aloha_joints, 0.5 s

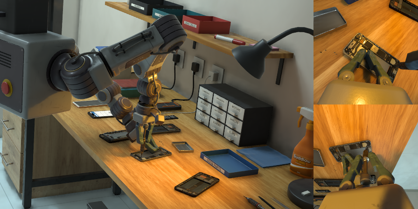R joints 126 26 37 117 46 -14 84, 350 -193 71, 0 0 -100, -100 6 0, 12. L joints 84 -9 54 65 5 -2 99, 422 -180 15, 20 -74 -64, -96 -27 0, 0. Torso joints 403. Base. Camera -850 -1219 688, 74 61 -30, 66 -75 11
[1.465, -0.157, 0.946, 1.135, 0.094, -0.040, 1.727, 0.00, 2.195, 0.459, 0.644, 2.040, 0.802, -0.247, 1.472, 0.17, 0.403, 0.000, 0.000, 0.000]

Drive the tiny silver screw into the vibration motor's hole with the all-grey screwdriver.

[1.459, -0.160, 0.942, 1.132, 0.096, -0.039, 1.727, 0.00, 2.173, 0.499, 0.702, 2.047, 0.864, -0.238, 2.001, 0.00, 0.402, 0.000, 0.000, 0.000]
